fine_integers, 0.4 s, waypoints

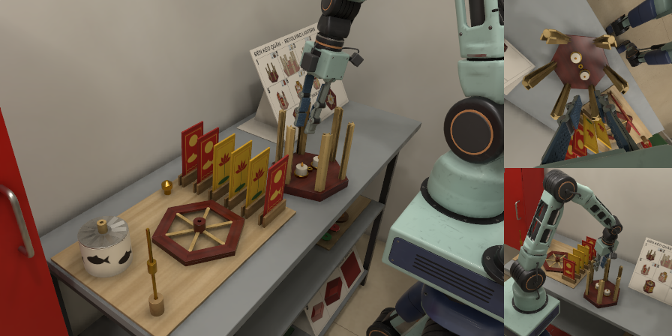R 428 -110 1005, 8 19 -98, -93 38 -1, 32. Base. Camera -48 745 1501, 50 -67 -55, -79 -61 4
42834,-11033,100539,-16584,24586,1629,3160,0,0,0

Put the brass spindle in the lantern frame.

42426,-4008,107080,-17950,23807,1374,3160,-20,-10,0
